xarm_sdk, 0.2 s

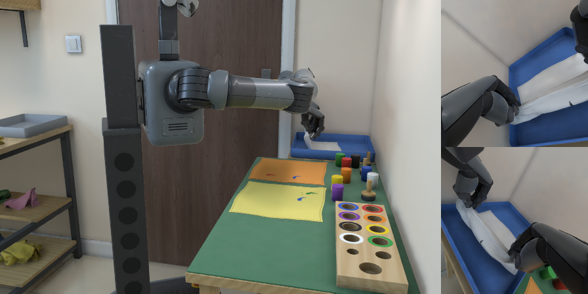R 618 108 849, 3 8 -100, 99 -12 2, 0, tips 18 49 119, 24 55 124, 6 57 125, -13 50 121. L 694 267 849, 3 8 -100, -97 23 -1, 0, tips 16 -47 120, 24 -56 125, 6 -57 124, -13 -50 121. Base. Camera -150 -1302 1220, 26 93 -26, 96 -27 -1
right.set_servo_cartesian([618.1, 107.7, 849.4, 179.1, -5.0, 83.1])
right.set_gripper_position(0)
right.move_thumb(17.6, 48.8, 119.1)
right.move_index(24.2, 54.5, 124.2)
right.move_middle(5.6, 57.4, 124.7)
right.move_ring(-12.8, 49.8, 121.3)
left.set_servo_cartesian([694.5, 267.5, 848.8, -179.3, 5.1, -103.2])
left.set_gripper_position(0)
left.move_thumb(16.1, -47.0, 120.1)
left.move_index(24.3, -56.2, 124.6)
left.move_middle(5.6, -56.5, 124.4)
left.move_ring(-12.8, -50.2, 121.1)
base.move(0.0, 0.0, 0.0)

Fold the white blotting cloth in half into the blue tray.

right.set_servo_cartesian([610.5, 111.9, 847.2, 179.6, -4.9, 83.6])
right.move_thumb(22.7, 74.9, 102.9)
right.move_index(22.2, 32.8, 113.2)
right.move_middle(5.6, 43.7, 118.3)
right.move_ring(-12.9, 49.7, 121.3)
left.set_servo_cartesian([685.7, 272.5, 846.6, -180.1, 5.1, -102.9])
left.move_thumb(22.2, -75.6, 102.8)
left.move_index(22.3, -32.1, 112.5)
left.move_middle(5.6, -44.5, 118.6)
left.move_ring(-12.9, -50.1, 121.1)
